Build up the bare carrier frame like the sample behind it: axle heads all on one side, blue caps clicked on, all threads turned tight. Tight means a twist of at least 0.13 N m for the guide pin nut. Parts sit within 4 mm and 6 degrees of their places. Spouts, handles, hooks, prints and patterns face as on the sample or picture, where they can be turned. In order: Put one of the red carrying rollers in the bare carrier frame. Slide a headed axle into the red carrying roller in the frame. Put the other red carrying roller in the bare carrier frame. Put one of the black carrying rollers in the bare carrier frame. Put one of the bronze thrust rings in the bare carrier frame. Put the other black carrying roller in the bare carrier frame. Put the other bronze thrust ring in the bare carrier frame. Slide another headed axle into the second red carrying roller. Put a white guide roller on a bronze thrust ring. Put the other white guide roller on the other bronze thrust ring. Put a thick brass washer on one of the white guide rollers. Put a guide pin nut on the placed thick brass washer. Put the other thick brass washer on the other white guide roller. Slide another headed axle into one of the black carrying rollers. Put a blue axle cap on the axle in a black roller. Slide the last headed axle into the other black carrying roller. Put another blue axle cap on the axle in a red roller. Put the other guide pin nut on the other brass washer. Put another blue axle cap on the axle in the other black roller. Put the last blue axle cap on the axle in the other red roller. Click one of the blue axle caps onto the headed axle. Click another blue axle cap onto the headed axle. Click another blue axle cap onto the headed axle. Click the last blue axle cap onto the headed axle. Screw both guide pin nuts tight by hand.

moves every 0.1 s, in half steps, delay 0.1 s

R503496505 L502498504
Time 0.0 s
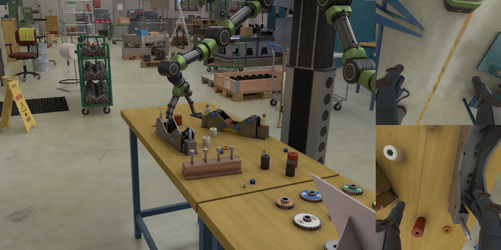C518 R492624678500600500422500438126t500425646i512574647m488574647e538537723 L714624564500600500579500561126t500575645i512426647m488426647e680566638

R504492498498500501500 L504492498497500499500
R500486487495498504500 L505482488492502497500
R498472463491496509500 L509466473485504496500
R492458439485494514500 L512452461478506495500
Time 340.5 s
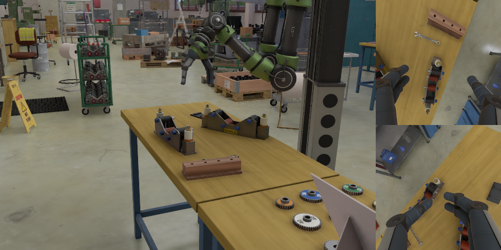C518 R497567695454589495535523591022t500480645i512519646m488519647e600569726 L510572616495599488417489445114t500566645i512435647m488435647e599569618

B477497576
B478497575
L499498503498500501500 B479498570
B482498563
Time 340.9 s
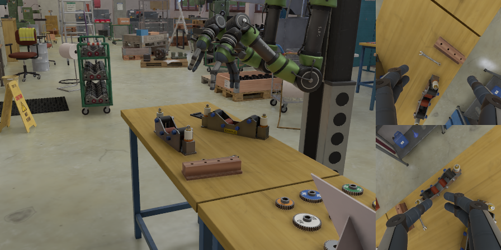C518 R505567668456588486515523596022t500480645i512519646m488519647e598569720 L534572593497599488430489429114t500566645i512435647m488435647e620569615

B485498552
B489499538
B493500522
hold
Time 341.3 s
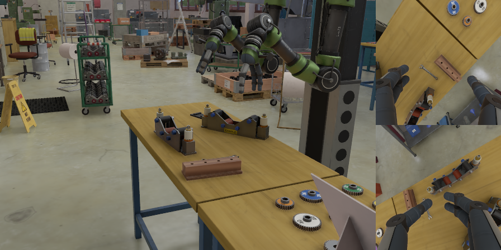C518 R515567647459588478497523597022t500480645i512519646m488519647e597569716 L557572579499599487444489418114t500566645i512435647m488435647e635569615

hold
hold
hold
hold
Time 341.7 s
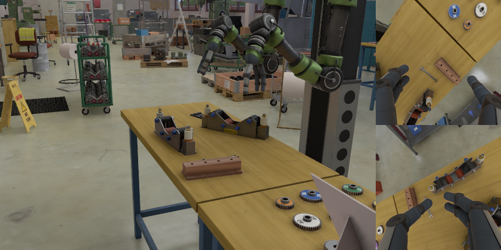C518 R516567645459589477496523597022t500480645i512519646m488519647e598569715 L559572578500599487445489417114t500566645i512435647m488435647e637569615

hold
R495506507502498499500 L493506508501496502500t500493500i500506500m500505499
R478518515505496497500 L477516516503492501500t500488500i500512500m500510499
R453536532508492494500 L451534531504484503500t500488500m500511500
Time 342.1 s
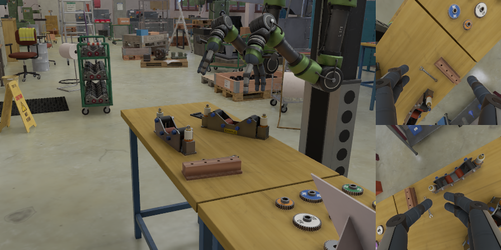C518 R516567645459589477496523597022t500480645i512519646m488519647e598569715 L559572578499599487446489417111t500565645i512436647m488437647e637569615

R433552546511490490500 L428548544506478504500t500488500i500511500m500512500
R419564558514488487500 L412560557507472505500t500488500i500512500m500512500
R414572565515486486500 L404566563510468506500t500488500i500512500m500512500
R412574570515484486500 L403568566508468507500t500488500i500512500m500512500
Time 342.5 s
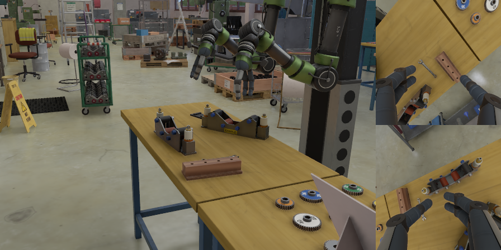C518 R507574651465592480492518598022t500480645i512519646m488519647e592569714 L549579584499599490455490411082t500549645i512451647m488451647e631569615

R413574572516482488500 L403568566508466507500t500488500i500512500m500512500
R413574572516482488500 L404568567508466507500t500488500i500512500m500512500
R413574572515482486500 L402568568508466507500t500488500i500512500m500512500
R414574574515484486500 L403568570508466507500t500488500i500512500m500512500
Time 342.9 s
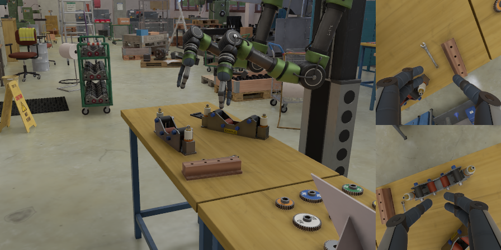C518 R492587663474595486483510598022t500480645i512519646m488519647e581566712 L532591595497600494473493404053t500535646i512465647m488465647e619566617

R416574575514484487500 L403568570506466508500t500488500i500512500m500512500
R419576575514484487500 L405568569506466508500t500496499i500504499m500503499
R421576575514482487500 L407566570506466508500t500485495i500512497m500512497
R432570569514484487500 L416560566506468508500t500497499i500502499m500502499
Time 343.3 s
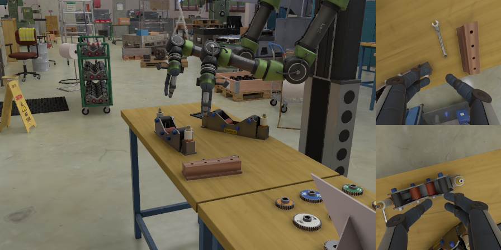C518 R478600675483598491475504597022t500480645i512519646m488519647e567561713 L516602606494600497492496400028t500522645i512477647m488477647e605561620

R444562559511486490500 L428552558506472508500t500486495i500511497m500511497
R462548545510490493500 L448538543505478506500t500504503i500499502m500500502
R477532529 L468526529504484505500t500496499i500505499m500504499
R490516516504496498500 L485512514t500508503i500497502m500497502
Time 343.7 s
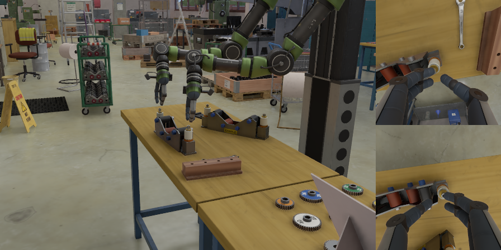C518 R467611685490599496467500594022t500480645i512519646m488519647e553554714 L502612616491600499509500400010t500512642i512485645m488485645e592554624

hold
Li500497501
hold
hold
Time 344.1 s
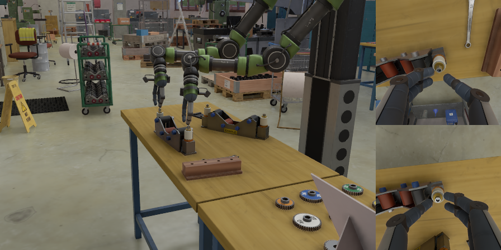C518 R466614688491600498465499594022t500480645i512519646m488519647e551552714 L500614618490599500512501401020t500519645i512483646m488482646e589551624

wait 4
R503496496
hold
L503498496
hold
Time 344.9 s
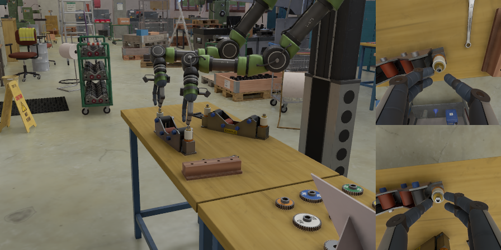C518 R465613687491600498465499594022t500480645i512519646m488519647e550552714 L500613618490599500512501401021t500520645i512482646m488482646e589551624

R504498498
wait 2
R504506498 L504506498
R504514498 L505514497
R504520498 L505522496
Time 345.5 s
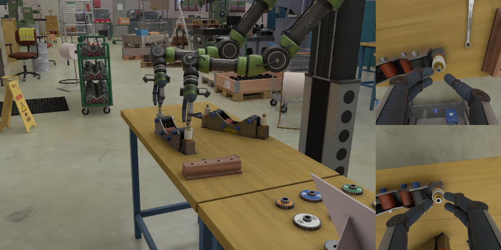C518 R465614687491600498465499594022t500480645i512519646m488519647e550552714 L500614618490599500512501401021t500520645i512482646m488482646e589551624

R504524498 L503524496
R504522498 L504524498
R504518498502494499500 L502518499501494502500
R505512497505458502500 L505512497504458500500
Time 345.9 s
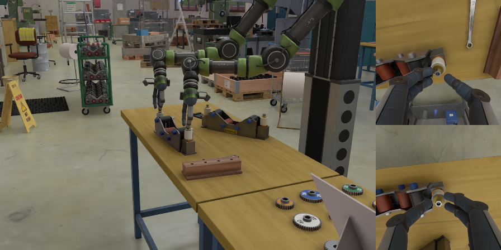C518 R465618687491600498465499594022t500480645i512519646m488519647e550552714 L500618618490599500512501401021t500520645i512482646m488482646e589551624

R505504496508418503500 L505504496509416500500
R505500496511386504500 L505500493512384501500
R504498494510374502500 L505498491513370500500
R508498494512370501500 L507498492513366498500
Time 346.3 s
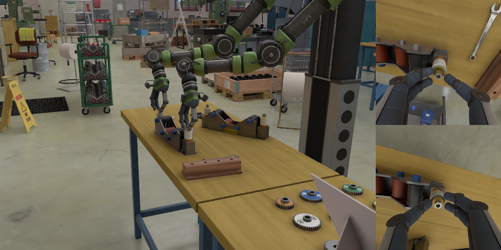C518 R465619687490600498429494570022t500480645i512519646m488519647e544547712 L500620618489599500554506416021t500520645i512482646m488482646e582546624

R511496495512368501500 L508496494514366497500
R512494497512368501500 L511494495514366497500
R513494496512368501500 L513494496513366498500
R513494498513368503500 L513494496513364498500
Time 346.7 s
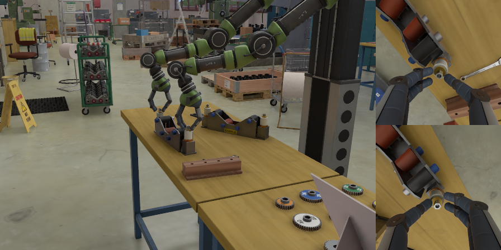C518 R466620686491600498401491512022t500480645i512519646m488519647e536538706 L500620617489599500594510467021t500520645i512482646m488482646e573537620

R513496498513366503500 L513496498514364497500
R512496501513366503500 L511498499515364499500
R511498504514368502500 L510498502515366499500
R509498505514368502500 L510498502515366499500
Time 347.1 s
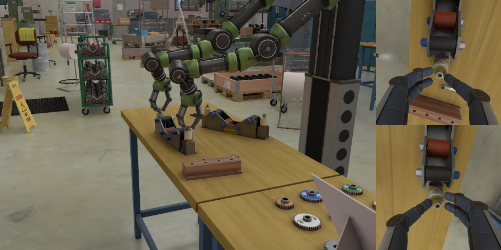C518 R467619686491600497426491434022t500480645i512519646m488519647e539540701 L501620617489599499586510551021t500520645i512482646m488482646e575539614

R509498505513368503500 L509498505515366499500
R507496505513368503500 L509498505515364499500
R507498505513368503500 L508498507513364500500
R506498508513368505500 L506498508513364500500
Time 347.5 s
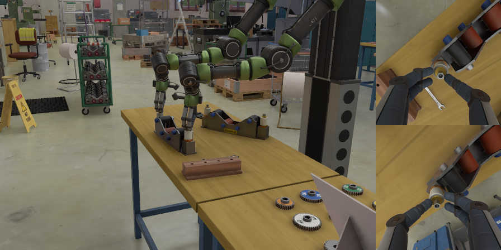C518 R468619687492600497490496401022t500480645i512519646m488519647e550549700 L502620617490599499527503596021t500520645i512482646m488482646e586549610

R504498507513368505500 L504498509514366502500
R504498507513368505500 L504498507514366502500
R501498506512368505500 L501500506514372502500
R499498507512366505500 L501498506512406501500
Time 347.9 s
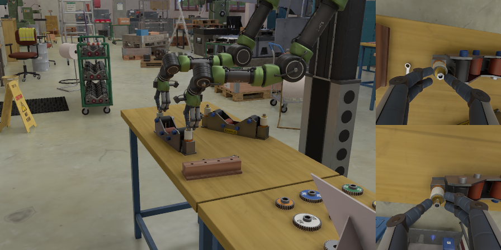C518 R468619688492600498560503420022t500480645i512519646m488519647e563558704 L502619618490600499453496588021t500520645i512482646m488482646e600559612

R498498505512374505500
R495496504509410505500
R497496504504450505500
L502500499
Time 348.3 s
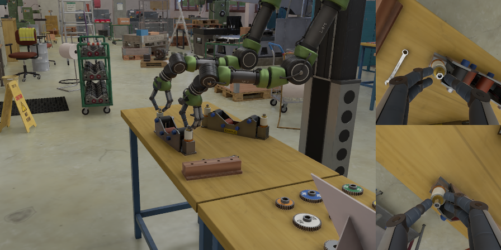C518 R467619688492600498596507472022t500480645i512519646m488519647e571563710 L502619619490599500428493569021t500520645i512482646m488482646e606562614

hold
R504498498
hold
hold
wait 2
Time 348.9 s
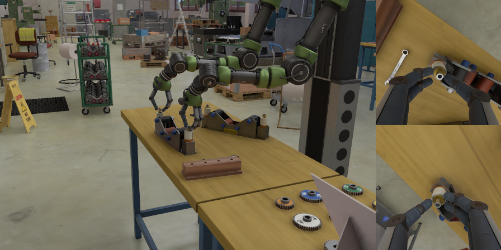C518 R467619688491600498597508477022t500480645i512519646m488519647e573563710 L502619618490599500428493569021t500520645i512482646m488482646e607562614

R503500501
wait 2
Rt500504500i500496500m500494499 Lt500496500i500504500m500505500
R503498501500502500500 L503498501500498500500
Rt500504500i500496500m500495500 Lt500496500i500504500m500505500
Rt500504500i500496500m500496500 L501498502t500496500i500505500m500505500
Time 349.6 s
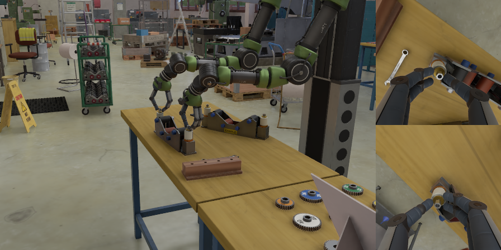C518 R467619689491600498597508477016t500482645i512516646m488515646e573563710 L502619618490599500428493569016t500517645i512484646m488485647e607562614

R500498500500502500500t500504500i500496500m500496500 L501498502500498500500t500496500m500505500
Rt500504500i500496500m500495500 Lt500501500i500505500m500505500
R503498501500502500500t500499500i500496500m500495500 Li500505500m500505500
R504498500500508500500i500496500m500501500 L503498501499506503500i500502500m500505500
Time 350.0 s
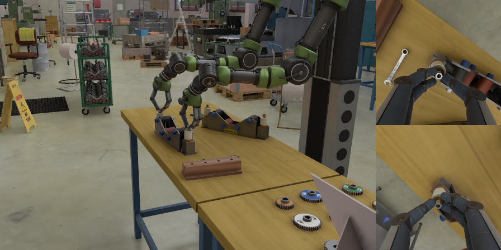C518 R467620689491600498597508475008t500486645i512512646m488511647e572563710 L502619619490600500427493568008t500515645i512489647m488490647e606562614

R506498499496546497500i500496500m500501499 L504498498496542502500t500498499m500501499
R505500497492588497500i500495500 L505500497492584502500t500494498i500503498m500502498
R505498496489624496500i500495500 L504498494488616499500t500491497i500506497m500503497
R503500496490638498500t500503499i500499499m500498499 L502498495487632500500t500494498i500504498m500502499
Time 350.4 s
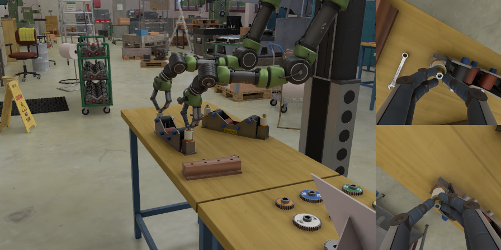C518 R468619689492600497590506457008t500484646i512508646m488511646e570562709 L502619619490599499440494580006t500515645i512490647m488494646e604561613

R502498495490644498500t500506498i500499499m500495499 L501496493487636500500t500497500i500503499m500500501
R502496495490644498500t500509497i500497498m500493498 L501496493487636502500t500497499i500504498m500499500
R502496495489644496500m500492498 L499496494488636499500t500496499i500505498m500501500
R502494495489644496500 L500496496488636499500t500494498
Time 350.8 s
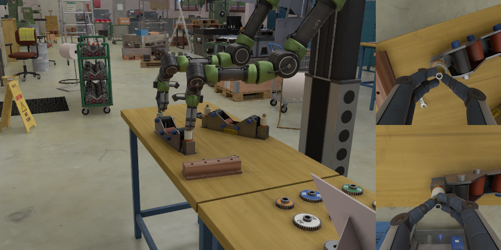C518 R468620688492600497533500406004t500487645i512505645m488510646e559556703 L502620618489599499510502599004t500514645i512490646m488495645e592553611

R500496496489644496500i500498499 L498496496486638498500i500506498
R500496496489644496500t500506498m500492497 L498496496487636500500t500493497m500502499
R498494496488642495500 L498496496486636498500
R498494496487642495500 L496496497486636498500i500507497
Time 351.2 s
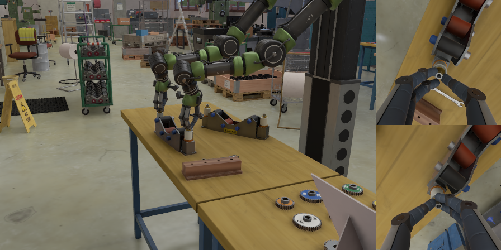C518 R468620687491600498454494411001t500487645i512502644m488510646e545545700 L501620617489599500576509564002t500513644i512490646m488497645e579543612

R497494499487644495500 L497496499484638499500t500494498
R497496499487644497500i500499500 L497496499485638501500
R496494502486644498500 L498496501485638501500
R496496502486644498500 L496496502483638502500
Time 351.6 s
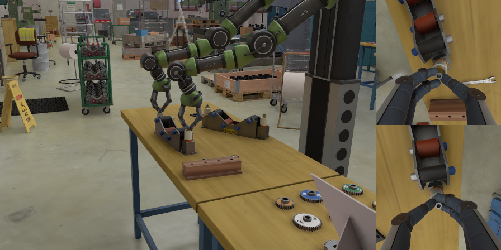C518 R467620686491600499405491471001t500487645i512502644m488510646e536537702 L501620617489599501599511492002t500512644i512490646m488498644e572536617

R497496504486644498500 L499496503483638502500
R497496504486646498500 L499496503483638502500
R498496505484646499500 L500498504485636501500
R500496504484646499500 L500498504485636501500
